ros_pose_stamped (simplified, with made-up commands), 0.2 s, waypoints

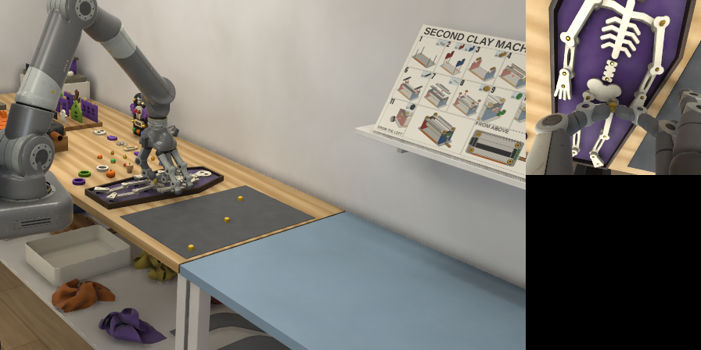R 493 180 40, 0 0 -100, 45 -89 0, 7, tips 0 -17 158, 30 111 168, 0 13 160, -30 111 167. Base. Camera -275 -1666 786, 50 80 -34, 86 -51 7
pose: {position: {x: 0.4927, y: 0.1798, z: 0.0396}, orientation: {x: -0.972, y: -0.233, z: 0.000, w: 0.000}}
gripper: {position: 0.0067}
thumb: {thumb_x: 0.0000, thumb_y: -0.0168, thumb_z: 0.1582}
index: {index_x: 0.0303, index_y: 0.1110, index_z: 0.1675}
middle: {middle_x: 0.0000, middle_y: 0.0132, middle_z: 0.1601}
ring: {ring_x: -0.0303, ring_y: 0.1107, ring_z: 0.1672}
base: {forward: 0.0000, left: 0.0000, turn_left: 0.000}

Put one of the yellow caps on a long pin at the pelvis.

pose: {position: {x: 0.4927, y: 0.1789, z: 0.0364}, orientation: {x: -0.972, y: -0.233, z: 0.000, w: 0.000}}
gripper: {position: 0.0000}
thumb: {thumb_x: 0.0000, thumb_y: -0.0147, thumb_z: 0.1572}
index: {index_x: 0.0303, index_y: 0.1116, index_z: 0.1671}
middle: {middle_x: 0.0000, middle_y: 0.0098, middle_z: 0.1586}
ring: {ring_x: -0.0303, ring_y: 0.1108, ring_z: 0.1671}
